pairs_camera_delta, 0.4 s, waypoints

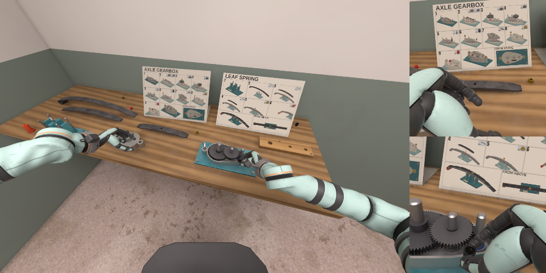R 152 104 592, -54 33 77, 47 -64 61, 3, tips 13 28 104, 14 50 105, 6 37 53. L -273 25 525, 63 44 64, 18 72 -68, 25, tips 13 -13 104, 13 -65 106, 5 -36 62. Base. Head 0 41. Camera 589, 0 -69 -72

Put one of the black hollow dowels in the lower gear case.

R: position x=+62 y=-53 z=+14 rotation rx=-0.2 ry=-2.1 rz=-1.5 grip=-3 thumb thumb_x=+1 thumb_y=+11 thumb_z=-3 index index_x=+1 index_y=-10 index_z=-3 middle middle_x=+0 middle_y=+0 middle_z=+0 | L: position x=+0 y=+0 z=+0 rotation rx=+0.0 ry=-0.1 rz=+0.0 grip=-1 thumb thumb_x=+0 thumb_y=+0 thumb_z=+0 middle middle_x=+0 middle_y=+0 middle_z=+0 | base forward=+0 left=-1 turn_left=+0.0
